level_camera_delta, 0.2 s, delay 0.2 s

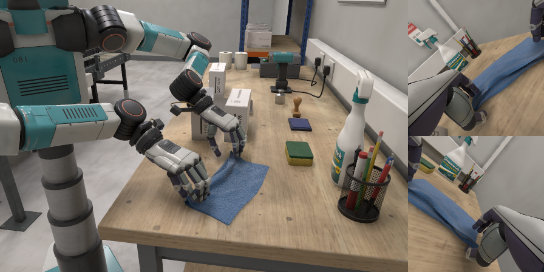R -22 391 543, 28 95 -14, 85 -31 -43, 41, tips 15 20 122, 21 75 123, 4 76 123, -12 76 119, -27 77 107. L 65 392 730, 16 98 -9, -88 18 45, 41, tips 15 -20 122, 21 -76 123, 4 -76 123, -13 -77 119, -27 -77 107. Camera 1319, 0 42 91, 100 0 0

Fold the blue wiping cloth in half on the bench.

R494470504506500510501t501500500i500500499m500500500r500500500l500501500 L495471504506500511501t500501500i500500500m500500500r500500500l499498499
